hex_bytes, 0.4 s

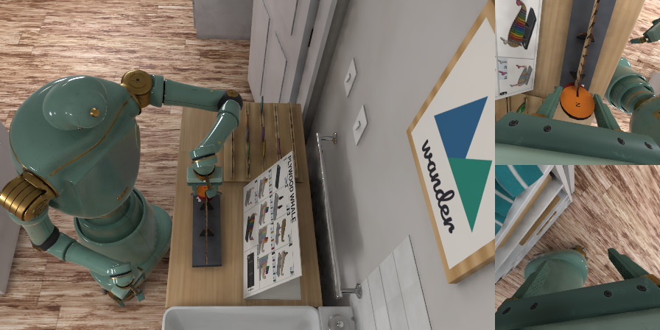R -349 1591 431, 0 100 0, -52 0 -86, 110. L -77 1247 678, -1 100 1, -100 -1 -5, 57. Base. Camera 2200, 4 85 53, 100 -5 0

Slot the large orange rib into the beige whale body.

8008008008008008000008057F4A398008008008D8800800800
